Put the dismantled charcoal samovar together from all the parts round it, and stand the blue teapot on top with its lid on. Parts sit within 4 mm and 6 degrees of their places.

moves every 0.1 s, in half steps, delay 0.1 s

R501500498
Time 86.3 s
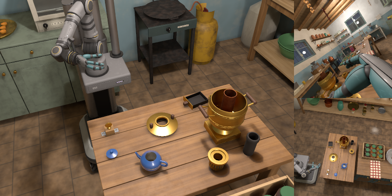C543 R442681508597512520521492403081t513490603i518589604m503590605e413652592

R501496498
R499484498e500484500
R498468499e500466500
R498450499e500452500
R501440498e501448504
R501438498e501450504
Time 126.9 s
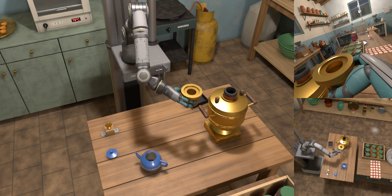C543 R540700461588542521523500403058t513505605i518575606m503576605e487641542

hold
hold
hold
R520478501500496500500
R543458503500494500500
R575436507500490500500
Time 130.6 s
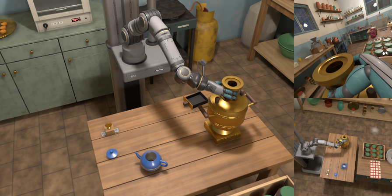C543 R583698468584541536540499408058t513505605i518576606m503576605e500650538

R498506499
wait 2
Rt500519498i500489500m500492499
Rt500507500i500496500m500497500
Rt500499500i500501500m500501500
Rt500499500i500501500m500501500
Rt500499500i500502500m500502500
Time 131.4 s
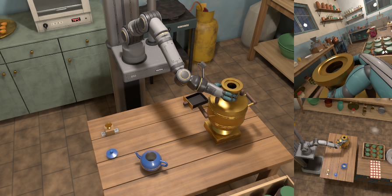C543 R583700468584541536540499408063t513502605i518578606m503578605e500650538

Rt500498500i500502500m500502500
Rt500493500i500506500m500506500
Rt500488499i500507500m500510500
Ri500508499
Ri500505499
Ri500504499
Ri500502499
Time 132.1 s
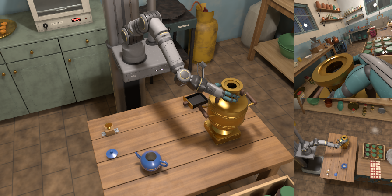C543 R583700468584541536540499408081t513490604i518588605m503588605e500650538

R496500499
R481498493
R464496486e494498498
R446494477
R436492475i500503499
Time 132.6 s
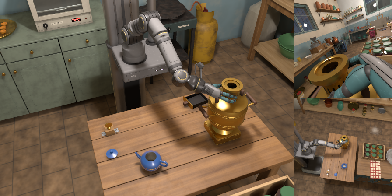C543 R578699466584541536540499408081t513490603i518586605m503588605e499650538

R439490474
R446490477
R466492487
hold
hold
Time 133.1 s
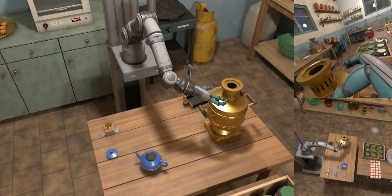C543 R569698462584541536540499408081t513490603i518587605m503588605e495649536

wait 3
Ri500502499
Rt500494498i500508496m500504498
Rt498487493i500514493m500512494
Rt499482489i500519488m500518489
Rt501484489i500518488m500517488
Rt504490492i500512490
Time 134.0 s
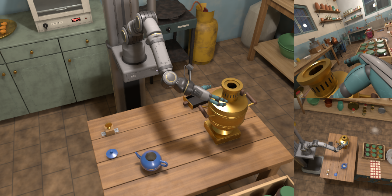C543 R569698462584541536540499408081t511476596i518601598m503602598e495649536

Rt502495495i500507494m500506495
hold
hold
R475506485498506501500t499503502i500497502
R448514470497512505500t499504502i500494503m500498501
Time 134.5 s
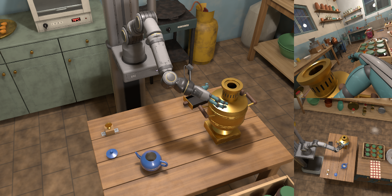C543 R569698462584541536540499408081t514469590i518610590m503610591e495649536

R417526455498520508500t499502501i500496503m500498502
R399536451497524510500t500502501i500497502m500499501
R387546450497526512500t500508505i500494504m500497502
R385550451497526512500t500501501i500499500m500499500
R387554452499526512500t500505503i500496502m500497502e481510487
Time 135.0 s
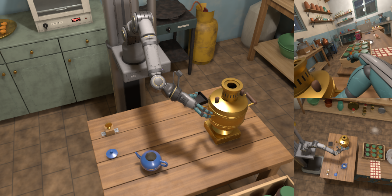C543 R549705451586547521524499403081t513475594i518603595m503608593e489649534

R387556452499528512500t500497498i500504497m500499501
R388558454499528512500t500501501i500499501
R389560456499528512500t500496498i500504498
R389560456499528512500
R391564457501528513500
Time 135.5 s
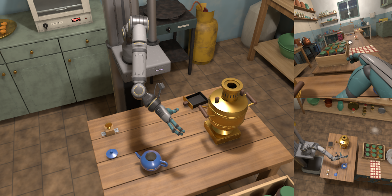C543 R524719440584555502503499400081t513474594i518604594m503607594e484653530

R393566459501526513500
R393568459501526511500
R395570460501526511500
R401572461503528511500
R419566470503524511500
